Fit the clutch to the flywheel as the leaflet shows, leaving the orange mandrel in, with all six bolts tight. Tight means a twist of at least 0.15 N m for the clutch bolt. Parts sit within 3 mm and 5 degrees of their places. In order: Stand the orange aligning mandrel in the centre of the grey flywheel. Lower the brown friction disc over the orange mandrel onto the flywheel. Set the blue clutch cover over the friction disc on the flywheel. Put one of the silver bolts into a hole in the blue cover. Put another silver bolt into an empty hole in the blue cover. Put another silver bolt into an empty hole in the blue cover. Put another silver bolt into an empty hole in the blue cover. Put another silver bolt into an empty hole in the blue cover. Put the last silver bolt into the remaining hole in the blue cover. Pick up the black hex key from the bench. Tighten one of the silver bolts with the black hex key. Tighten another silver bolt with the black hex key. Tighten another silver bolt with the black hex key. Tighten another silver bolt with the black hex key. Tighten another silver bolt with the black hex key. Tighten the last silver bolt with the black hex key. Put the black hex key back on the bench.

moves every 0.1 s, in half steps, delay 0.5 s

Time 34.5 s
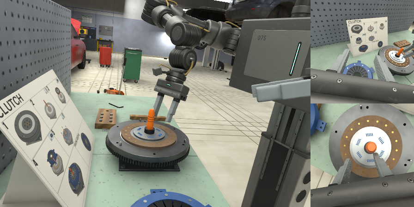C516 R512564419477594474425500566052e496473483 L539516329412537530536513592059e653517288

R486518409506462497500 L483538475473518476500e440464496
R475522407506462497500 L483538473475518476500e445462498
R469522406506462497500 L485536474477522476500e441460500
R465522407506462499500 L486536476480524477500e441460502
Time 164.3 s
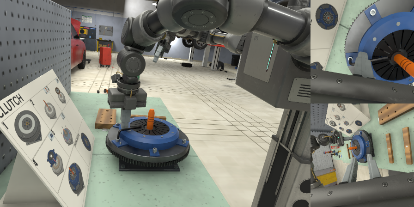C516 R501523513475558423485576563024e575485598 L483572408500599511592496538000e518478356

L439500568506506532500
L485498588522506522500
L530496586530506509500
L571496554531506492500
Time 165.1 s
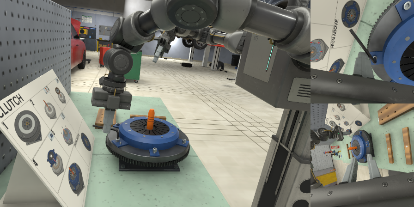C516 R501523514475558423485577563024e575485598 L469572403490599496594511532000e516477367

L492502445484500511500
L475502462489500516500
L472502468
L471500473
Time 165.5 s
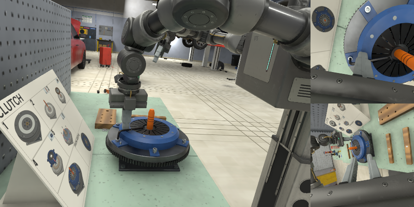C516 R501523513475558423485576563024e575485598 L484572407501599510596496529000e518478356

L473502476
L478502480
R497500492 L484502480496498503500
hold
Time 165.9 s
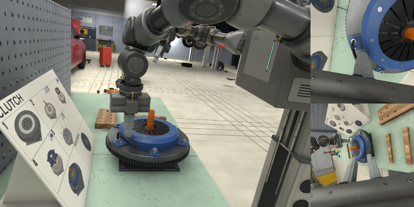C516 R501523514475558423485577563024e576485598 L485572397501600502596499527000e519475353

hold
R497500496
L500500488496498503517
L522494500
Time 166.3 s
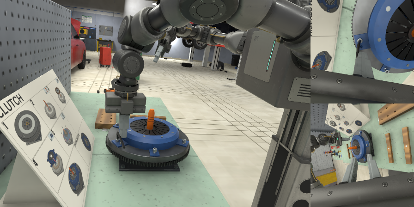C516 R502523514475558423485577562024e576485598 L482572395501600502596498527000e519475353

L526486508
L513476514501498504500
L485478519503496504500
L461490521504494501500
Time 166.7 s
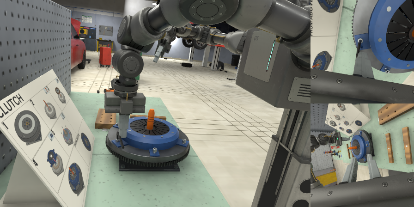C516 R502523514475558423485577562024e575485598 L482572395501600502596498527000e519475353

L455506518
L470518512502498500500
L488524502
L499522496
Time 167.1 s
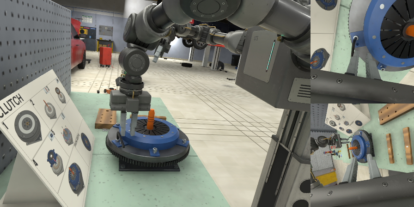C516 R501523513476559423485576563024e575485598 L485570396500600501596500529017e520473352

L502518498
hold
hold
hold
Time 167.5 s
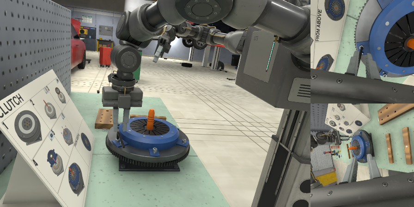C516 R501523514475558423485577563024e575485598 L478570400499600503595500531017e518475357

hold
hold
hold
hold
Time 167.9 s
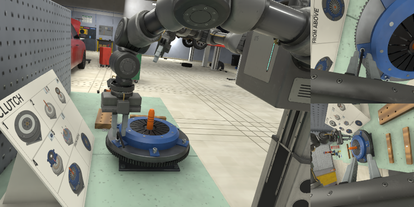C516 R501523513475558423485576563024e576485598 L478573400499600504595500531017e517478357

L500498498
hold
hold
L502500500
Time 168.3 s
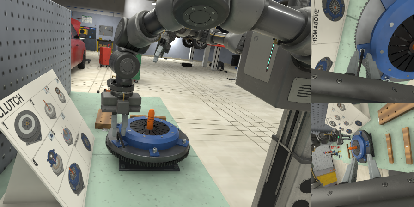C516 R501523513475558423485576563024e576485598 L478573400499600504595500531017e517477357

hold
L500500500500500500483
L500500500
hold
hold
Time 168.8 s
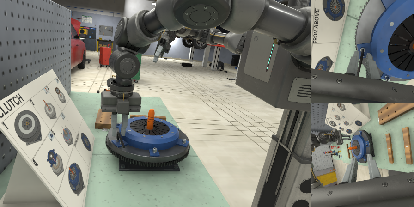C516 R501523513475558423485576563024e576485598 L478573399499600504595500531017e518477357

hold
L502492500
L502482500
L502464500500494500500
L506452497500486500500
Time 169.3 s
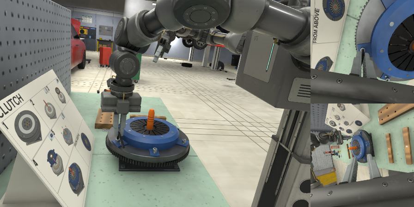C516 R501523513475558423485576563024e576485598 L478573399499600504595500531006e518477356

L527456483498476498500
L551466467498468498500
R500500498 L579482453498464498500
L593492453498462498500e532488427
L605500463497462496500
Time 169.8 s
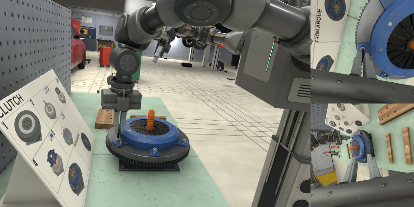C516 R501523513475558423485576563024e576485598 L478570399499600504595500533005e518475356

L602502480497464496500
L574514493498474498500
L542526499498484498500
L518526499
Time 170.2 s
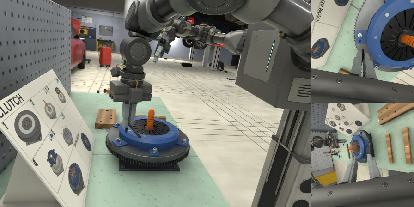C516 R501523514475558423485577563024e576485598 L487563394498600502586500551005e522471346

L506516499
hold
hold
hold
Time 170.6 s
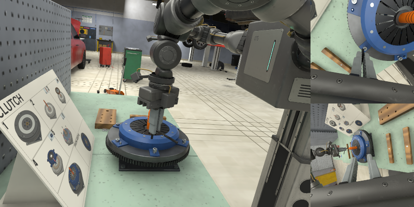C516 R501523513475558423485576563024e575485598 L506564389499600500572501570005e527471336

hold
hold
hold
L500508500
